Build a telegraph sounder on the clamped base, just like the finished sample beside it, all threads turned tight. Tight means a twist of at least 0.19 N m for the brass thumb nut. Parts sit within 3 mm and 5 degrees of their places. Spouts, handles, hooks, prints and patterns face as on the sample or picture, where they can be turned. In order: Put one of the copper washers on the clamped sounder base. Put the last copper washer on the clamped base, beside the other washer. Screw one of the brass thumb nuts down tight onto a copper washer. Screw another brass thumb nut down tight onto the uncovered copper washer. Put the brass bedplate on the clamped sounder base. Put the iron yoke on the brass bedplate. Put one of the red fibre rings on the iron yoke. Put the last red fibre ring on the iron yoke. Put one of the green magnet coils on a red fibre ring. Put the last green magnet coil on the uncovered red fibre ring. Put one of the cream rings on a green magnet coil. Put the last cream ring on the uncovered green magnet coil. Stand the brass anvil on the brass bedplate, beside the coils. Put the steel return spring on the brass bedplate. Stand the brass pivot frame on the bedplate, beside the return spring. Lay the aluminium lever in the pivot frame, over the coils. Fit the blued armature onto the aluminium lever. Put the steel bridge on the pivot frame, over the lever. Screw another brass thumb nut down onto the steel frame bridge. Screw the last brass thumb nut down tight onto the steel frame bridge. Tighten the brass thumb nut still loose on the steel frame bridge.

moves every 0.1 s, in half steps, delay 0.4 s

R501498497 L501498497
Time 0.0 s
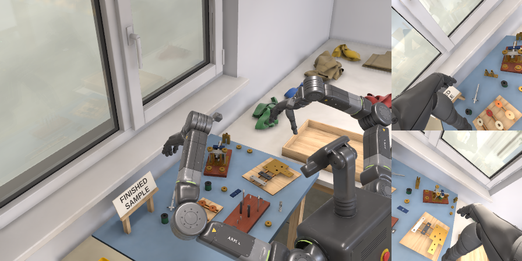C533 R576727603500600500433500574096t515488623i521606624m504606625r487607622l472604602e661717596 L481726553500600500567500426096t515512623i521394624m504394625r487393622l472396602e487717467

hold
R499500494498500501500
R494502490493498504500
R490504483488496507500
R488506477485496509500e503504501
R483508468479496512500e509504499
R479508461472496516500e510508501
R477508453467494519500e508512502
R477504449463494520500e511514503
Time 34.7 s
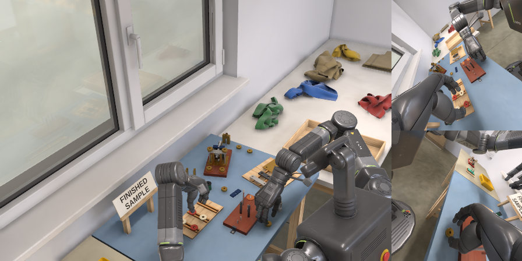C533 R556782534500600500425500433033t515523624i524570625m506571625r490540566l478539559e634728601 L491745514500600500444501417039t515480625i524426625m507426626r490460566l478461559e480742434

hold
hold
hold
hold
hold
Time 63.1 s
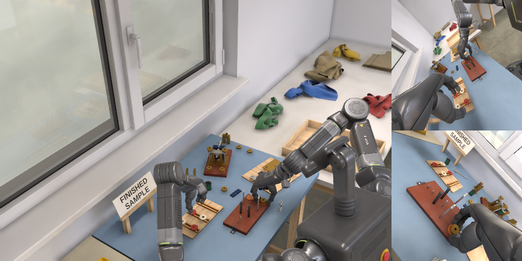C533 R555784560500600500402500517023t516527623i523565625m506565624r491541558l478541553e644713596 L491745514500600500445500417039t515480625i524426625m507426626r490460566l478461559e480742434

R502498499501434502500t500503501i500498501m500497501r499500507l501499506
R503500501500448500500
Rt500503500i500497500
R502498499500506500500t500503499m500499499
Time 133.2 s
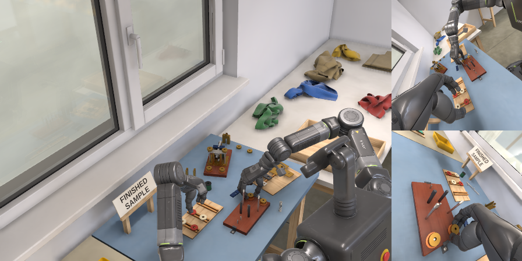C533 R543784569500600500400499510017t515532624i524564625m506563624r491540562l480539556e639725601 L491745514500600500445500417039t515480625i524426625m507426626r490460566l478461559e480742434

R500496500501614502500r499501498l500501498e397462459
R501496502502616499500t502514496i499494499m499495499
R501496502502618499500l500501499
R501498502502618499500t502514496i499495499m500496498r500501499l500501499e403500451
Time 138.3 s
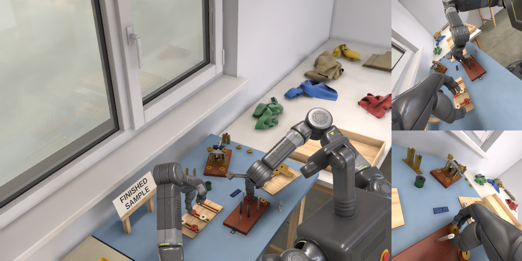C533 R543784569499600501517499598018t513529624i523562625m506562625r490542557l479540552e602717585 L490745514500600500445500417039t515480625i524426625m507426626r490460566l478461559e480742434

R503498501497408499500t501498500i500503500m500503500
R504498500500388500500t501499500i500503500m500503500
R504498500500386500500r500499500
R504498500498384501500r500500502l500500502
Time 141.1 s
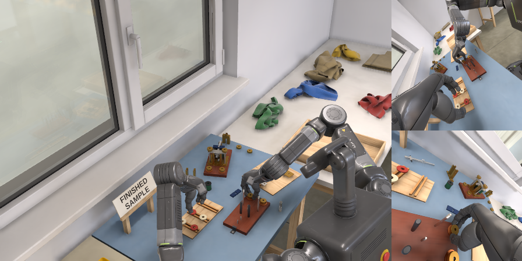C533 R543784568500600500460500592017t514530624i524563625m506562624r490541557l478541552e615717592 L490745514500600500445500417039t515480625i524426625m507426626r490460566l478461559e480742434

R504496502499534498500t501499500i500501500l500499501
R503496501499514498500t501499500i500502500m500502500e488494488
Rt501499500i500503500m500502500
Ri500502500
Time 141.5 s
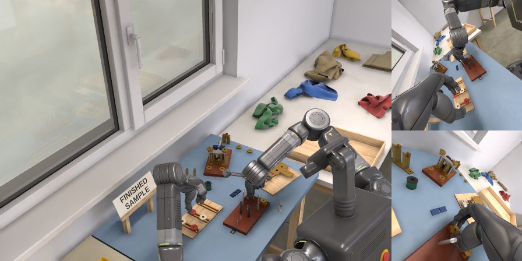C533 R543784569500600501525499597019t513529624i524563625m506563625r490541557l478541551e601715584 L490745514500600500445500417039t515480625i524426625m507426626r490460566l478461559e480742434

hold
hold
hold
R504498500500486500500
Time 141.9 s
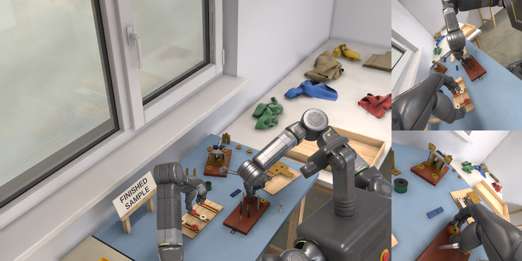C533 R543784569501600501531499595024t513527624i524566625m506565625r490541557l478541552e600714582 L490745514500600500445500417039t515480625i524426625m507426626r490460566l478461559e480742434

R503498501500466500500
R503498501498432501500e544490523
R504498500498404501500
R504498500500388500500
R504498500501384502500e600514550
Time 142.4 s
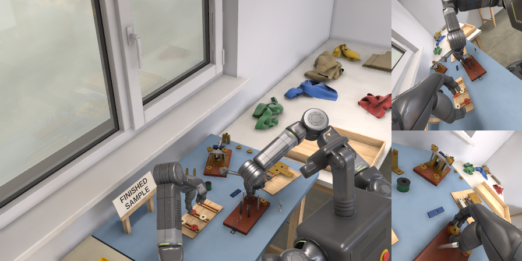C533 R543784569501600501520499598024t514527624i524566625m506565625r490541557l478541552e602713583 L490745514500600500445500417039t515480625i524426625m507426626r490460566l478461559e480742434

R503498501498384501500i500501500m500501500r500500502l501499502
R502498499498386501500t501500500m500502500l501498503
R502500499500396500500t501499500i500502500l501498503e586532531
R503498501499408503500r500500502l501499503e566514514
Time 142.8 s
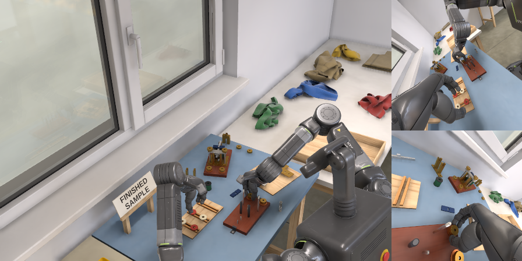C533 R543784569500600501447500585024t514526624i524566625m506565625r490541557l478541552e618714592 L491745514500600500445500417039t515480625i524426625m507426626r490460566l478461559e480742434

R503496501498414501500
R500496500498420501500r500500502l500500502
R500498500498422501500r500500502l500500502
R501498502499430503500t500505500i500497500m501497500r500499505l500501503e504566519
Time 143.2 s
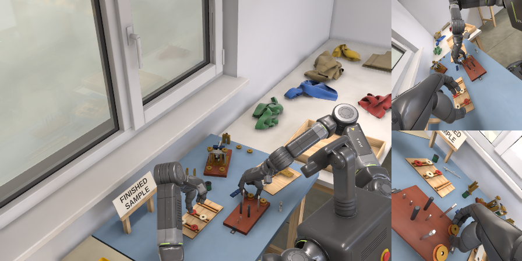C533 R543784569500600501403500525027t515526624i524567625m506567625r490541560l479538556e636719598 L490745514500600500445500417039t515480625i524426625m507426626r490460566l478461559e480742434

R503498501499442503500i500496500
R504498500500466500500m500496500
R502498499500500500500i500501500m500501500
R502498499500532500500t501509497i499497499m500497499r500500498l500500498
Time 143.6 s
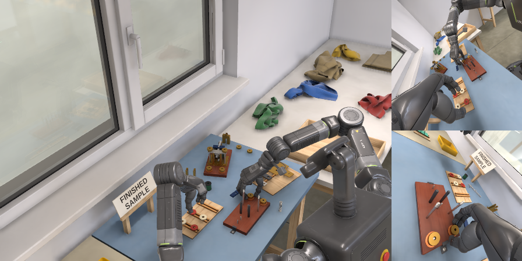C533 R543784569499600500406499466023t515528624i524566625m506566625r490540565l479539559e640728602 L490745514500600500445500417039t515480625i524426625m507426626r490460566l478461559e480742434

R503498501502558499500t502517494i499493498m500494497r500500497
R502498499503572501500t502519494i499492498m499492497l501500497
R501498497501578502500t502519494i499490497m499491497r500500497
R500496500500584500500r500500497l501501497
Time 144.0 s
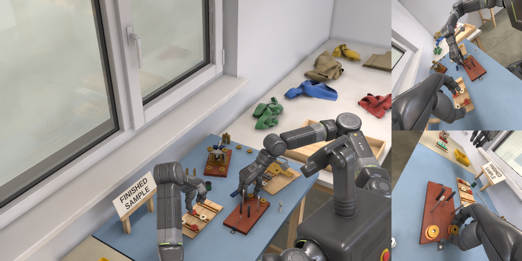C533 R543784569500600499406499467020t515530624i524565625m507565625r490540566l479539559e640731602 L490745514500600500445500417039t515480625i524426625m507426626r490460566l478461559e480742434

R500496500500588500500t502517494i498492497m500492497
R500498500500598500500t502516495i498493498m500493498r499500497l500500498
R500496500501608502500t502515495m500494498l500500498e408462466
R501496502503616501500i499494499m500495498r500501497l500500498
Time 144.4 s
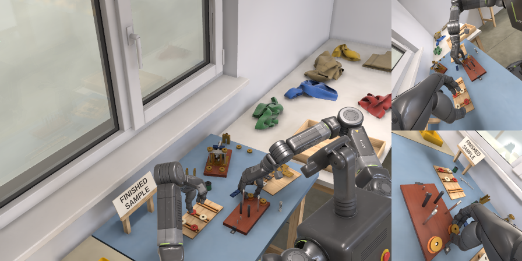C533 R543784569500600500402500520017t515532624i524564625m506563624r491540562l479540556e637723600 L491745514500600500445500417039t515480625i524426625m507426626r490460566l478461559e480742434

R499496503502618499500t502514496l500501498e391472450
R501496502500616500500t502514496i499495499m500496498r500501498
R501496502502616499500t502512497i499496499
R503498501501594497500t502506499i500499500m500498500e431504462
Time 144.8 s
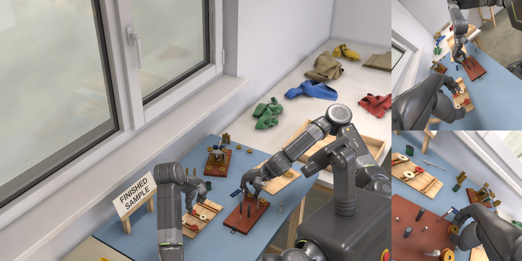C533 R543784568499600500443499582017t514531624i523563625m506563625r490540559l479540553e620716594 L491745514500600500445500417039t515480625i524426625m507426626r490460566l478461559e480742434

R503496501501564497500t501500500i500501500m499500500r500500501l500499501e458492469
R504496502500534500500t501499500i500501500m500501500
R503498501500514500500t501499500i500502500m500502500
Rt502499500i500503500m500502500
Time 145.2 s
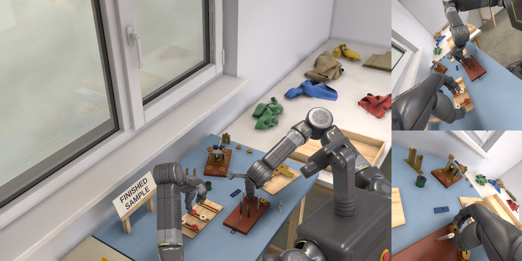C533 R543784568500600501516499599018t513530624i523563625m506563625r490541557l479541552e602715585 L490745514500600500445500417039t515480625i524426625m507426626r490460566l478461559e480742434

Ri500502500m500502500
hold
Rt501500499
R504498500
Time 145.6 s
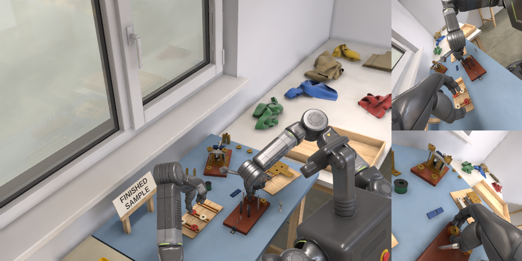C533 R543784569500600501531499595024t513527625i523566625m506565625r490541558l478540553e600714583 L491745514500600500445500417039t515480625i524426625m507426626r490460566l478461559e480742434

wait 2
R503498501500486500500
R503498501500472500500
R503498501500464500500e518492508
R502498499500460500500
R502500499498434501500
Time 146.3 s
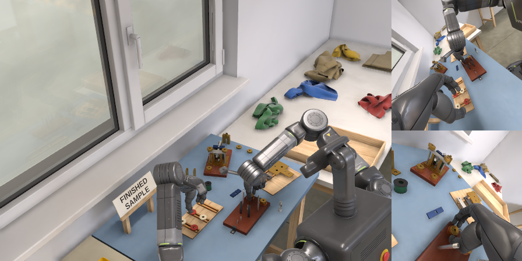C533 R543784569500600501527499596025t515526624i523566625m506566625r490541558l478540553e600714583 L490745514500600500445500417039t515480625i524426625m507426626r490460566l478461559e480742434

R503498501498404501500e577502543
R505498501500388500500t500500501i500501500m500501500r500499503l500500502
R504498500500386500500r500498503l501499502e600520547
R503500498498386501500r500500502l501499502
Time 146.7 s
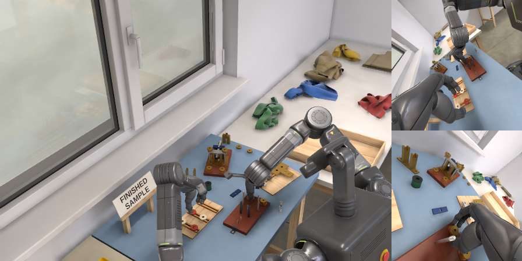C533 R543784569500600500484500599025t515526624i523566625m506566625r490541558l478540553e606713586 L490745514500600500445500417039t515480625i524426625m507426626r490460566l478461559e480742434

R502498499498390501500i500501500m500501500r500500502l501499502e598530535
R503498501499400503500r500500502e577520520
R503496501499410503500r500500502l500500502
R501496502498422501500t500504500i500498501m500497501r500501504l500500504
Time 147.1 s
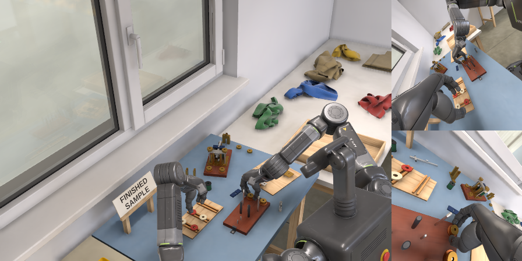C533 R543784569500600500423500564026t515526625i523567625m506567625r490540561l479539555e627717596 L491745514500600500445500417039t515480625i524426625m507426626r490460566l478461559e480742434

R501498502498438501500t500506500i500496501m500496501
R500498500499458503500i500495500m500495500
R502498499501480502500t500500499i500493500m500494500
Rt500500499i500498499m500497499
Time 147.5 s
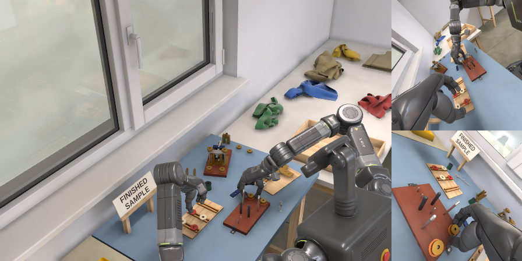C533 R543784569500600500400500503025t515527625i523567625m506567625r491540564l479539558e639722600 L491745514500600500445500417039t515480625i524426625m507426626r490460566l478461559e480742434

Rt501515496i499493497m500495497r499500499l500501499
R504500500499502498500t502527491i498488495m500491495r499500497l501500497
R504498500500504500500l501500497
R502498499500508500500t502523492r500500497l501500497
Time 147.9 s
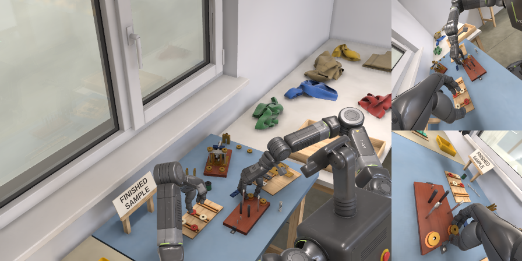C533 R543784569499600500401499484020t515528624i524563626m506562626r491541566l479539560e640725601 L490745514500600500445500417039t515480625i524426625m507426626r490460566l478461559e480742434

R502498499500520500500m499491496r500500497l501500497
R502498499500536500500t502523492i498488496m499490496
R502498499500558500500t502524492r500500497l500500498e481488495
R501498502500576500500t504524491i498487496l500500498
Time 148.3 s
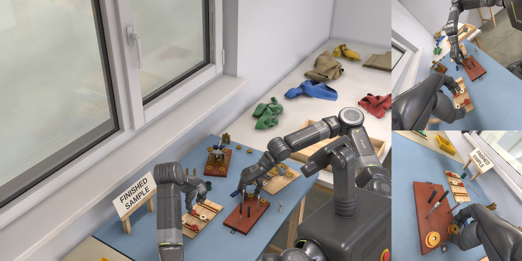C533 R543784569499600500401499487017t515531624i524563625m506562625r490540563l479539557e640724601 L491745514500600500445500417039t515480625i524426625m507426626r490460566l478461559e480742434

R501498502500588500500t504525491m500489495r500501497l500501498
R501496502501592502500t505528489i497486495m500487494l500501498
R501496502503578501500t506529488i497485495r500501498
R501496502502556499500t507531487m499486494r500501498l500501499
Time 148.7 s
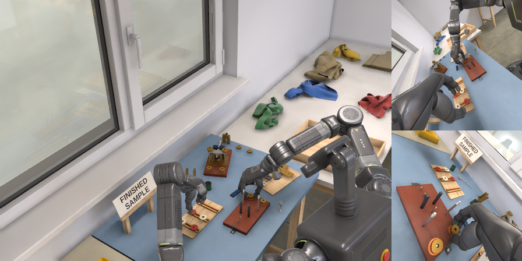C533 R543784568500600500403500525016t513531624i524562625m506562625r490540559l479539554e636722599 L491745514500600500445500417039t515480625i524426625m507426626r490460566l478461559e480742434

R501496502500540500500e462484483
R502496503500530500500r500501499l500501499
R502496503500526500500
R504496502500524500500
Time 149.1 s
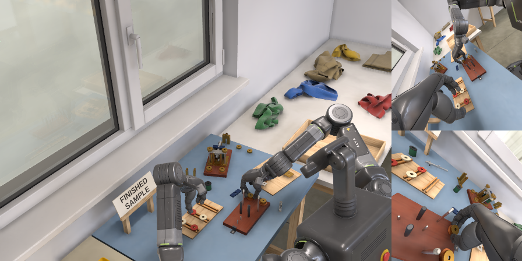C533 R543784568500600501430499572015t512531624i524561625m506562625r490541557l478540552e624717596 L490745514500600500445500417039t515480625i524426625m507426626r490460566l478461559e480742434

R504498502500524500500t510532487r499501500l500501500
R504498502500524500500
R502496503500526500500
R502498503499526498500t512531486i497486494m500486493
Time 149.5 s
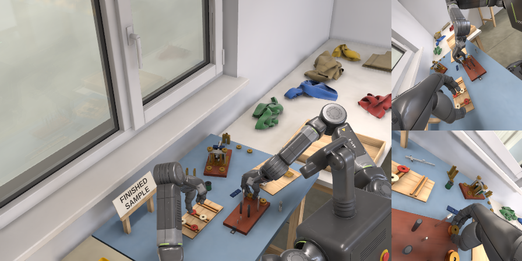C533 R543784568499600501447499585015t511531624i524561625m505562625r490542556l478541551e619715593 L490745514500600500445500417039t515480625i524426625m507426626r490460566l478461559e480742435

R504498502499524498500e478492487
R504496502498524501500
R504496502498526501500e480484482
R504498502500526500500
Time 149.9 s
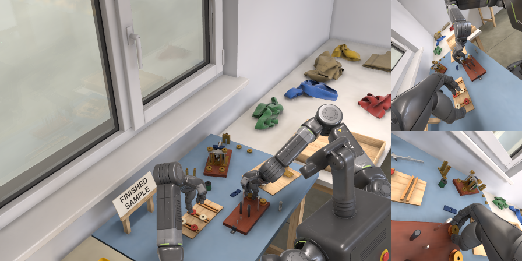C533 R543784568500600501460499592015t511531624i524560625m505562625r489543556l478542551e614715591 L490745514500600500445500417039t515480625i524426625m507426626r490460566l478461559e480742435

R502496503500526500500t513531487
R502496503500524500500
R502496503499524498500t515531487i496485494m500487494
R502496503499526498500
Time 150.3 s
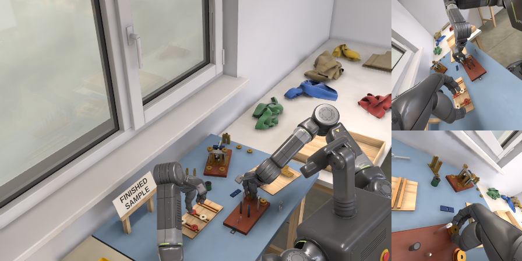C533 R543784568500600501476499597014t511532624i525561625m505561625r489543556l478542551e610712588 L490745514500600500445500417039t515480625i524426625m507426626r490460566l478461559e480742434

R502496503498520501500
Rt516532486
hold
hold
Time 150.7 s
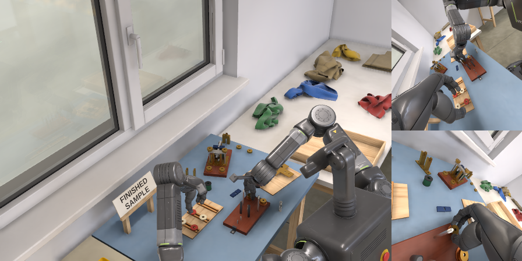C533 R543784568500600501493499600014t510531624i525560625m506561625r489543556l478542551e607713586 L490745514500600500445500417039t515480625i524426625m507426626r490460566l478461559e480742434

R501496502500500500500t513528489i496486495m500490495
Rt506512497i498494498m500496498e500492496
R498498501498498501500t499500500i501500500m500501500
Rt500499500i501501500m500502500
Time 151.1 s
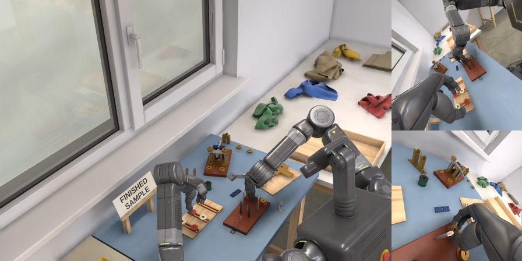C533 R543784569500600501496499600014t511531624i525561625m506560624r489543556l478542551e606713586 L491745514500600500445500417039t515480625i524426625m507426626r490460566l478461559e480742434

R500498500497498499500t501499500i501502500m500502500
R502498499499496498500t502499500i500502500m500503500
R502498499500484500500t502497499i500504500m500505500
R502498499500472500500t504496500i499504500m500506501r500500503l500500503
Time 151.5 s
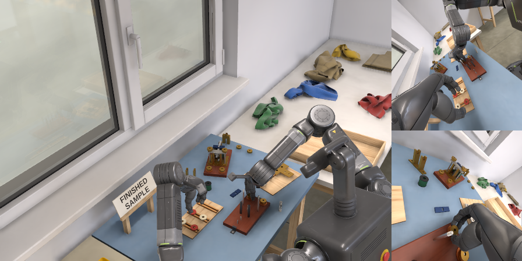C533 R543784569500600501495499600018t509529624i525562625m506561624r489543556l478542551e606712586 L490745514500600500445500417039t515480625i524426625m507426626r490460566l478461559e480742434

R504498500498468501500t505497500m500503501r500499504l500499504
R504498500498464501500t503499500i499502500r501496505l501497506
R504498500500444500500t501501500r500498505l501499503
R502498499500424500500t501503500i499497500m500497500r500499506l501499504e565510531
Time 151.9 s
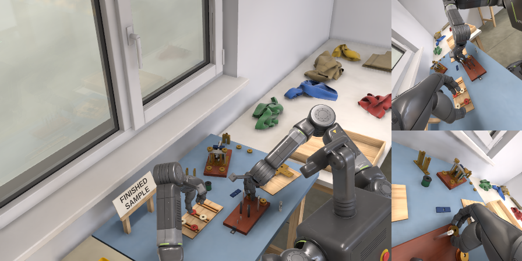C533 R543784569500600501484499599026t511525624i525566625m506567625r489543557l478542552e608712587 L490745514500600500445500417039t515480625i524426625m507426626r490460566l478461559e480742434

R504498500500434500500t501504500i500495500m500495500l501499503
R504498500500458500500t500504500m500495500
R502498499500480500500t500504500i500495500m500495500
Rt500498500i499500500m500495500
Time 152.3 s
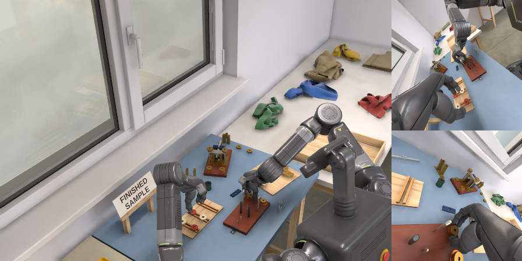C533 R543784569500600501448499585027t515525624i524567625m506567625r490540564l478540557e618714592 L490745514500600500445500417039t515480625i524426625m507426626r490460566l478461559e480742434

R502498499498502501500t500505499i499497499m500498499
Rt502517495i499492497m500493496r500500498l500501498
R503498498500504500500t503528490i498487496m499488494r500500497l501500497
R502498499500506500500t503525491r500500497l501500497
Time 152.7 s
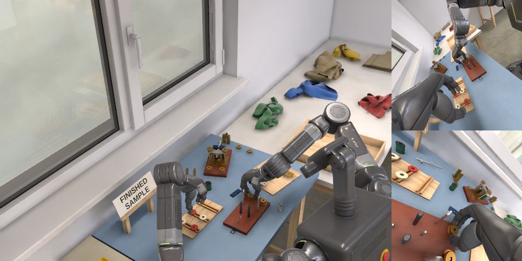C533 R543784569500600501432499573020t515527624i524563626m506562626r490540566l479539560e623715594 L490745514500600500445500417039t515480625i524426625m507426626r490460566l478461559e480742434

R502498499500514500500t503525491i498487496r500500497l501500497
R502498499500520500500r500500497
R503498501500524500500t505526490i498486495r500500497l500500498
R503498501500524500500r500500497l500500498
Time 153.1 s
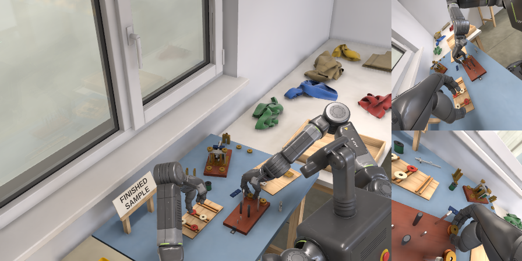C533 R543784569500600500435499576016t514530624i523562625m505560625r490540563l479539557e623715594 L491745514500600500445500417039t515480625i524426625m507426626r490460566l478461559e480742434

R503498501500524500500t507528489m500488494l500500498e479490489
R501498502500524500500r500501498l500501498
R503498501500524500500
R503498501500524500500
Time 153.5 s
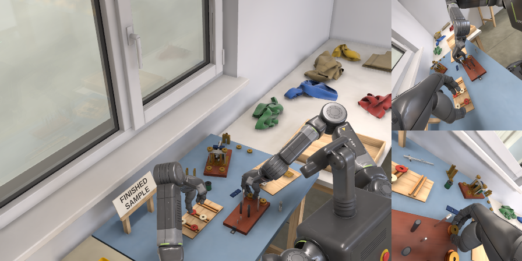C533 R543784569500600500448500586016t512531623i524562625m505560625r490539559l479540554e619714592 L490745514500600500445500417039t515480625i524426625m507426626r490460566l478461559e480742434

R503498501500524500500t510528489m500487494r500501499l500501499
R503498501500524500500
R503498501500524500500
R503498501500524500500t511528489r500501499l500501499
